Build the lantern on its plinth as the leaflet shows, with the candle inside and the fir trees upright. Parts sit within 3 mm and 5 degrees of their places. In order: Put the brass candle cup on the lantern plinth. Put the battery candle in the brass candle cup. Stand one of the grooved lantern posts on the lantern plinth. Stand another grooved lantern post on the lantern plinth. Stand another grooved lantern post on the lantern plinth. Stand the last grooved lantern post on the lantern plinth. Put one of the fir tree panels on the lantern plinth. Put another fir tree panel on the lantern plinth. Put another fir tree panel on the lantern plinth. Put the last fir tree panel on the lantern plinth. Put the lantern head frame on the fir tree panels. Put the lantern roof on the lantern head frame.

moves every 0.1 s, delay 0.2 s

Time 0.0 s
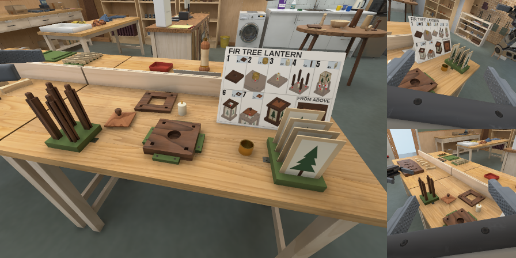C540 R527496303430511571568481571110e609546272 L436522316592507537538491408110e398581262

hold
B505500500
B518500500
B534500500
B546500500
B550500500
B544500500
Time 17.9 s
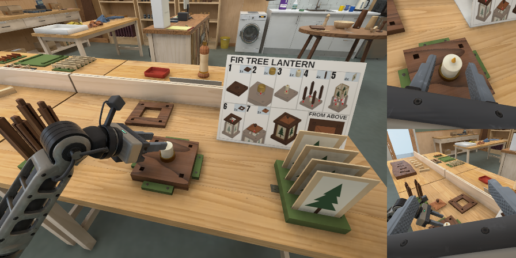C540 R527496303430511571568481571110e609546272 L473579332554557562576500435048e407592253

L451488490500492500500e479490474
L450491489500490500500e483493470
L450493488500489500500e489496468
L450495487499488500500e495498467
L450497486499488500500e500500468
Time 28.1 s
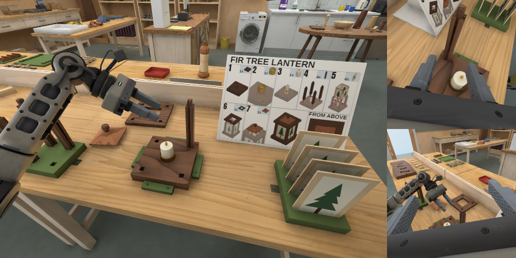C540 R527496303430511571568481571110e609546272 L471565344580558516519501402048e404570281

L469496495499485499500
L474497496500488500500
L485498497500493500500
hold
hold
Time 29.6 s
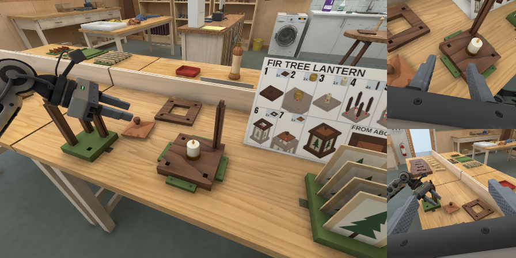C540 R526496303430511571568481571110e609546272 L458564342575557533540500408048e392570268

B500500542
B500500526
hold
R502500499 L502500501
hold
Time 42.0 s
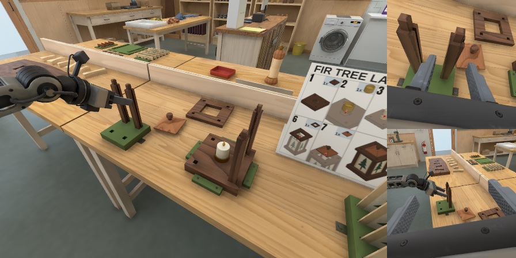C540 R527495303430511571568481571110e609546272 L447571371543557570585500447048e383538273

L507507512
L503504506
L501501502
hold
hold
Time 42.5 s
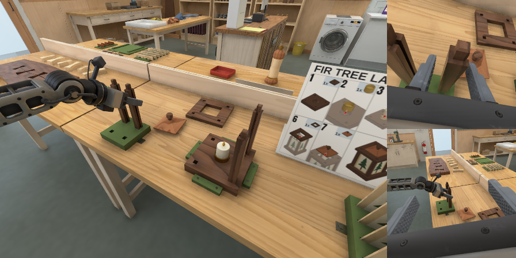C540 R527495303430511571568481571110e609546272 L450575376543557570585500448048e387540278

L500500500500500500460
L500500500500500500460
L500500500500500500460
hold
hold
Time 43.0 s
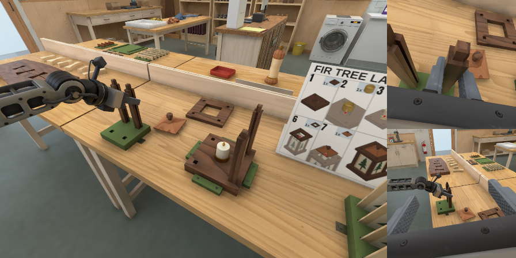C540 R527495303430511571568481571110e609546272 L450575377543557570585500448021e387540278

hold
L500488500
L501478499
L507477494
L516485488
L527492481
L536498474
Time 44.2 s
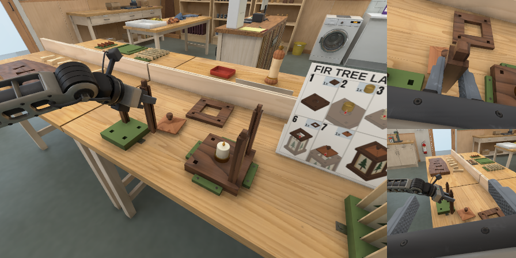C540 R527495303430511571568481571110e609546272 L472566360543557570585500448021e390540281

L539497471e518503518
L538496471
L538496471
L533497476
L525498482
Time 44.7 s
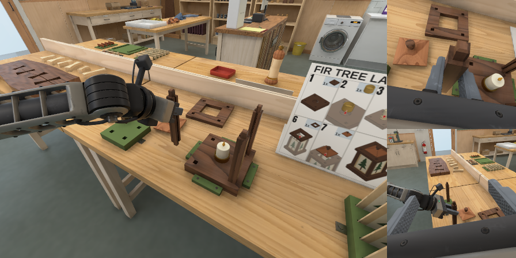C540 R527495303430511571568481571110e609546272 L493565344543557570585500448021e401542292

L513499490
hold
L500500500
hold
L501501499
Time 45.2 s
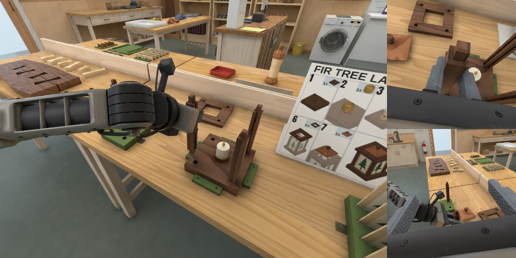C540 R527495303430511571568481571110e609546272 L502564338543557570585500448021e407543296

L504505491
L508509484
L507510488
L503510495
L500512499
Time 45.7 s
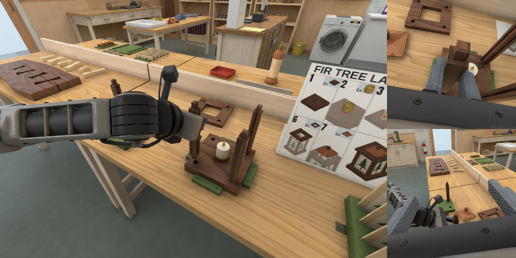C540 R527495303430511571568481571110e609546272 L504567333543557570585500448021e409545297

L499514500
L500513500e498505498
L500512500e499502499
L500507500e500500500
Le501500500
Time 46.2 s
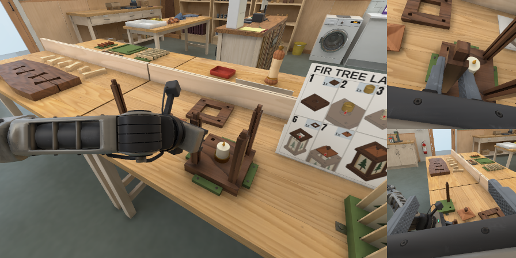C540 R527496303430511571568481571110e609546272 L504574333543557570585500448021e409548296

hold
hold
L500502500500500500526
hold
hold
L500499500
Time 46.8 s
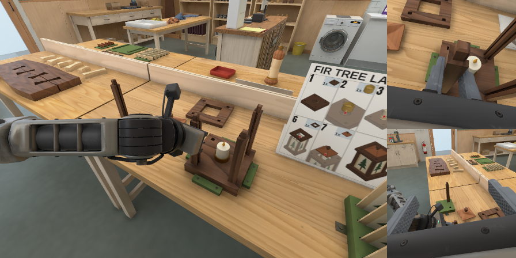C540 R527496303430511571568481571110e609546272 L504575333543557570585500448047e409548295

hold
hold
hold
hold
hold
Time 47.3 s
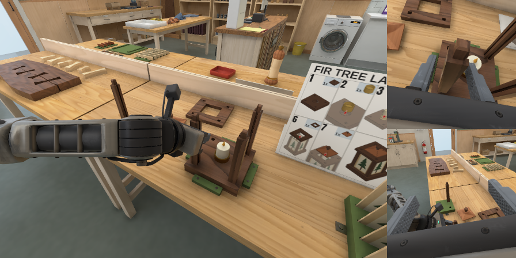C540 R527495303430511571568481571110e609546272 L504575333543557570585500448047e409548295

hold
hold
hold
L496496495
L492491488
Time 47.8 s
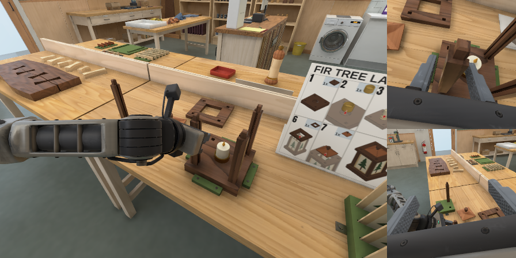C540 R527495303430511571568481571110e609546272 L504575333543557570585500448047e409548295

L489487482
L487485479
L483488484
L478494494
L468500508
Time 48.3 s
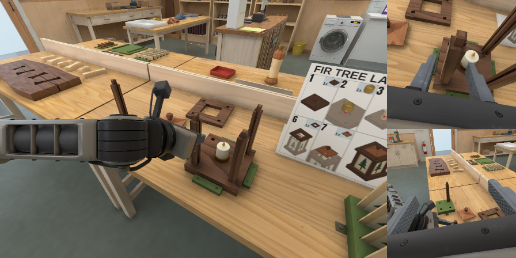C540 R527495303430511571568481571110e609546272 L498568325543557570585500448047e403545292

L459504519
L455505525
L455503527e469487462
L456502528e475485466
L456501528
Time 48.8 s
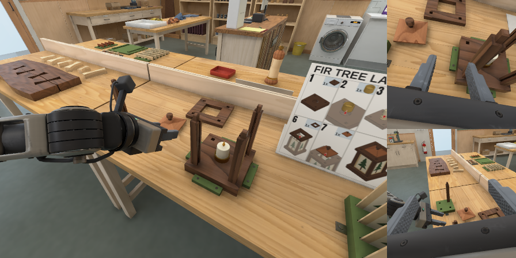C540 R527495303430511571568481571110e609546272 L479569333543557570585500448047e384541274

L456501528
L457500529
L457500531
L458499532
L459498532
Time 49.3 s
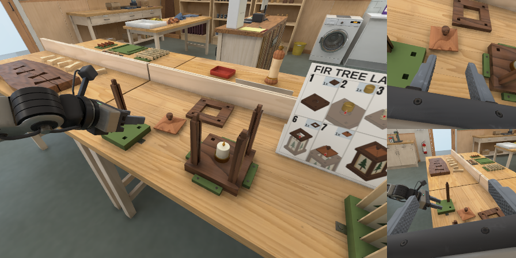C540 R527495303430511571568481571110e609546272 L455570348543557570585500448047e377536262

L461497533
L464496536
L468497538
L478500533
L489503526
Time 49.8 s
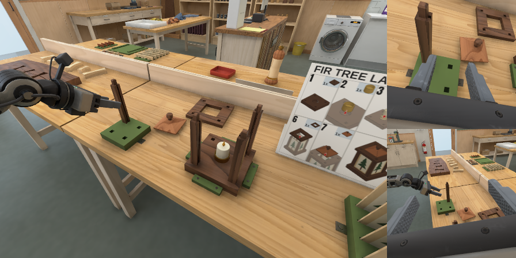C540 R527495303430511571568481571110e609546272 L434568367543557570585500448047e379536265

L496503515
L499501505
L500500500500500500500
hold
L500500500
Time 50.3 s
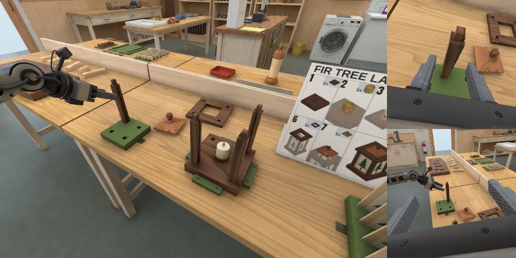C540 R527495303430511571568481571110e609546272 L430569376543557570585500447047e381538270

L501501502
L505506509e505499508
L511511517500499501500
L513513520
L511513518
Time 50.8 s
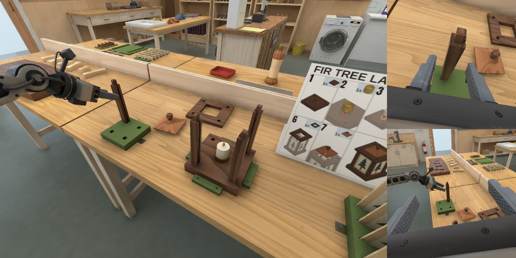C540 R527496303430511571568481571110e609546272 L432572380543557570585500448047e384538274

L507508512
L504503506
L501501502
hold
hold
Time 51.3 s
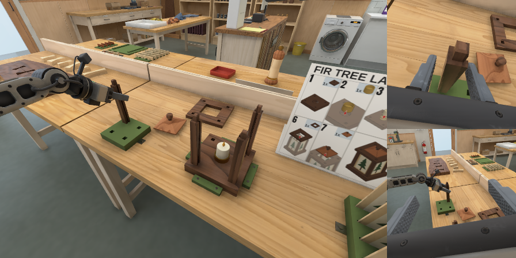C540 R527496303430511571568481571110e609546272 L435576386542558570585500448047e388540279

L500500500500500500460
L500500500500500500460
L500500500500500500470
hold
hold
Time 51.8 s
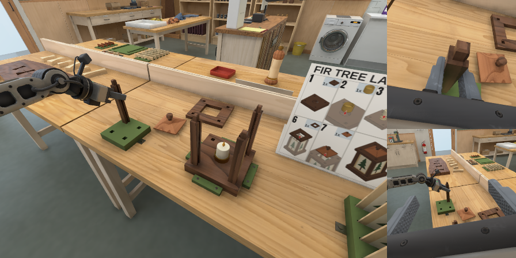C540 R527496303430511571568481571110e609546272 L435576386542557570585500448021e388540279

hold
L500488500
L501477499500501500500
L506476496500505500500
L511483491500510500500
L516491487500515500500
L520496484500518500500
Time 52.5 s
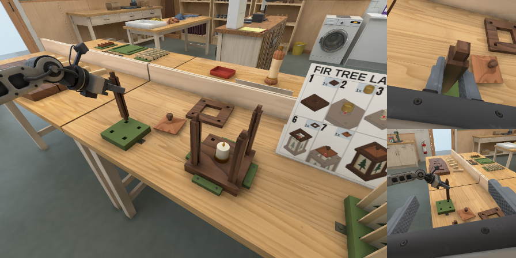C540 R527496303430511571568481571110e609546272 L438567384547558567581501442021e388538279

L522498483500520499500
L521498483500520499500
L521498483500519500500
L520496483500519500500
L520495483500519500500
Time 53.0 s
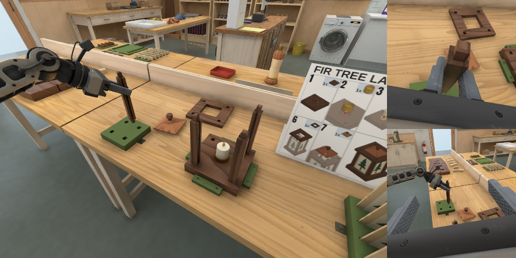C540 R527496303430511571568481571110e609546272 L449565375568557546556500417021e390540281

L520494483500519500500
L519494482500520500500
L518494482500519500500
L518494483500516500500
L516495486500513501500
